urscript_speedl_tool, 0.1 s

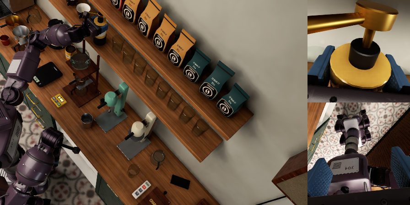R -183 1318 432, 0 100 0, -3 0 -100, 94. L -46 1233 1182, 73 2 68, 68 0 -73, 71. Camera 2039, 18 86 48, 98 -21 0

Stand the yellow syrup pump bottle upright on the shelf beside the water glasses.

speedl(in_tool([0.000, 0.000, 0.000, 0.00, 0.00, 0.00]), a=5) # right
rq_move(0) # right
speedl(in_tool([-0.009, -0.001, 0.082, 0.00, 0.00, 0.00]), a=5) # left
rq_move(90) # left
